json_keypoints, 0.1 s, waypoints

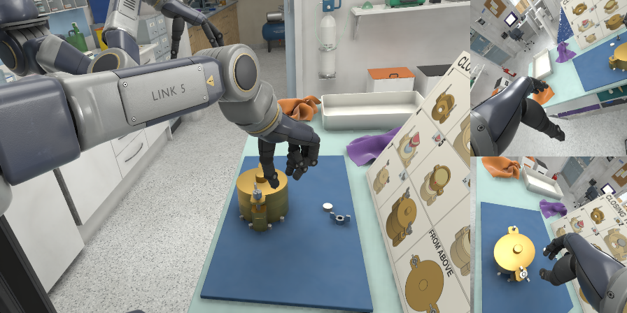R 532 -219 120, -2 3 -100, 92 40 -1, 28, tips 15 25 124, 24 68 126, 6 68 125, -10 40 66, -21 40 59. L 459 181 262, 0 0 -100, -98 17 0, 96, tips 15 12 123, 21 -106 124, 4 -106 125, -13 -107 122, -28 -104 102. Base. Camera 365 -688 433, 16 87 -47, 97 -24 -11
{"right": {"points": [534.4, -222.4, 239.8, 510.0, -228.2, 120.0, 553.9, -208.9, 119.7], "thumb": [15.1, 25.2, 124.5], "index": [24.1, 68.0, 125.6], "middle": [6.2, 68.1, 125.0], "ring": [-9.8, 40.4, 66.4], "little": [-21.0, 39.5, 59.3]}, "left": {"points": [459.2, 181.6, 382.3, 402.1, 191.4, 262.2, 516.4, 171.3, 262.3], "thumb": [15.1, 12.0, 123.1], "index": [21.1, -105.7, 124.2], "middle": [4.0, -106.2, 125.3], "ring": [-12.6, -106.9, 121.5], "little": [-28.2, -104.4, 102.2]}, "base": [0.0, 0.0, 0.000]}

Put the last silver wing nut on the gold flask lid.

{"right": {"points": [587.2, -234.7, 203.9, 568.5, -250.6, 84.1, 602.9, -217.4, 83.8], "thumb": [15.2, 25.2, 124.5], "index": [24.0, 68.8, 125.6], "middle": [6.2, 68.2, 125.0], "ring": [-9.9, 40.0, 65.9], "little": [-20.8, 39.5, 59.5]}, "left": {"points": [459.7, 181.2, 382.0, 402.3, 190.9, 262.1, 516.7, 171.8, 261.9]}, "base": [0.3, 0.0, 0.000]}
